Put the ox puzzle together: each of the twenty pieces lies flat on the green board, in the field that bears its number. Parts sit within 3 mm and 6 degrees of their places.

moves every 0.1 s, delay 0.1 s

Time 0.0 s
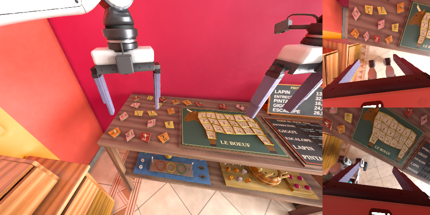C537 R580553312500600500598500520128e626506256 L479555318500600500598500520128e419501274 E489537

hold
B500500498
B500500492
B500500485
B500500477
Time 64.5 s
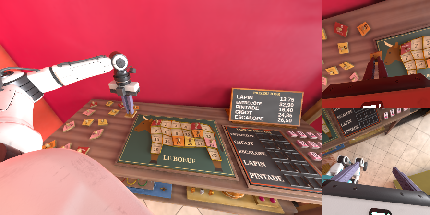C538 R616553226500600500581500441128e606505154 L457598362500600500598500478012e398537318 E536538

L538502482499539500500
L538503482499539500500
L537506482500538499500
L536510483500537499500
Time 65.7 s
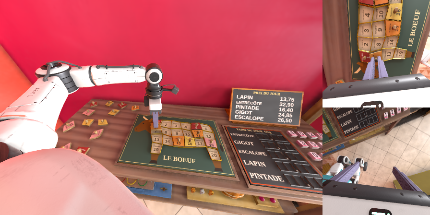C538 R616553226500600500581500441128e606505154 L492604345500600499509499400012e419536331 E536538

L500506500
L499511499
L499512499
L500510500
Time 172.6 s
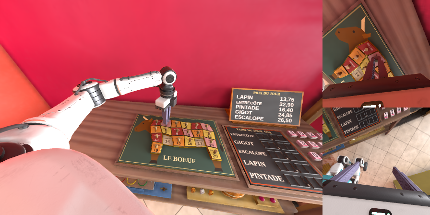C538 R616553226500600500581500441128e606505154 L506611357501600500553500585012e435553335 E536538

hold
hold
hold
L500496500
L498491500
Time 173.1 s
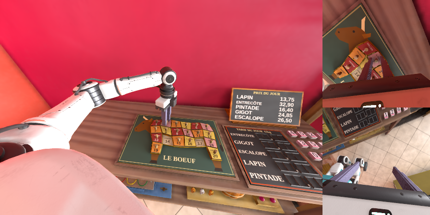C538 R616553226500600500581500441128e606505154 L506611357500600500553500585029e435553334 E536538

L491485500500499500500e492490500
L483482500500498500500
L472484499500496500500
L462488499500495500500
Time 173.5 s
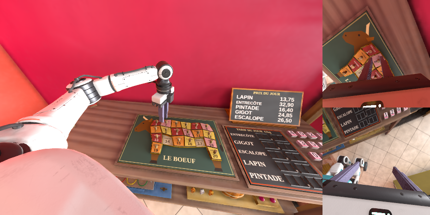C538 R616553226500600500581500441128e606505154 L501604357501600500551499586029e431549334 E536538

L454494499500494501500
L449498499499493501500
L448500499499493500500
L448500499500493500500
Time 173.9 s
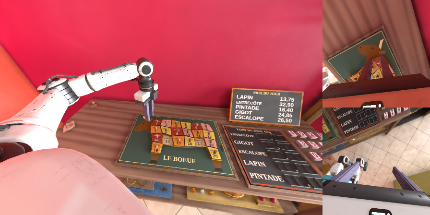C538 R616553226500600500581500441128e606505154 L481602357500600500542500591029e415547329 E536538

L448500499500493500500
L448500499499493501500
L448500499499493501500
L448500500500493500500
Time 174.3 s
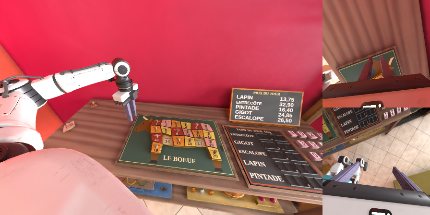C538 R616553226500600500581500441128e606505154 L458602356500600500532500595029e397543317 E536538

L448500500500493500500
L448500499500493501500
L448500499500493501500
L448500499500493500500
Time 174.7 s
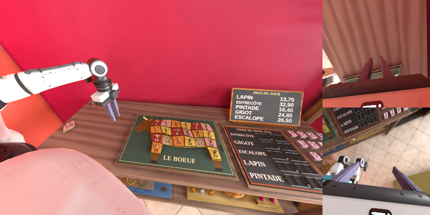C538 R616553226500600500581500441128e606505154 L435602356500600500522500598029e384537303 E536538

L447500499500493500500e484492470
L448500499500493501500
L448500500500493501500
L448500499500493500500
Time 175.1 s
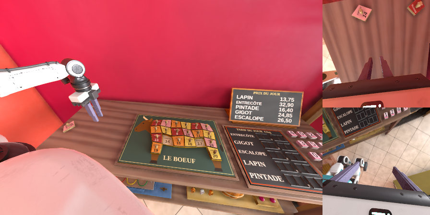C538 R616553226500600500581500441128e606505154 L412602355500600500511500599029e377533290 E536538

L448501499500493500500
L448504499500493501500
L448506499500493501500
L450508499500493501500
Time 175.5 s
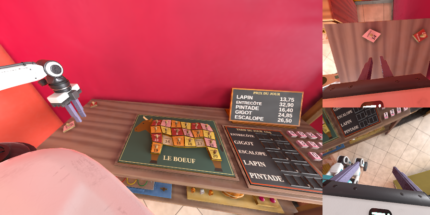C538 R616553226500600500581500441128e606505154 L389603355500600500501500600029e375530282 E536538

L457509500500494501500
L465509500500495500500
L476507500500497500500
L486504500500498501500e500503500
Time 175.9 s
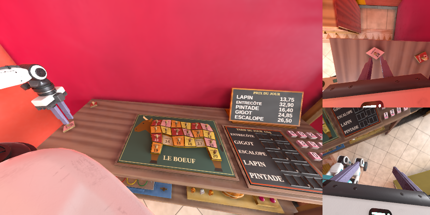C538 R616553226500600500581500441128e606505154 L372607355501600500492500600029e374529280 E536538

L494502500e499505498
Le499503498
hold
hold
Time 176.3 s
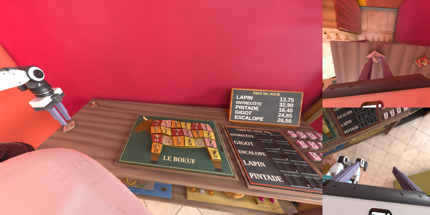C538 R616554226500600500581500441128e606505154 L369608355500600500491500600029e374531280 E536538

hold
hold
L499505499
L499510498
L499513499
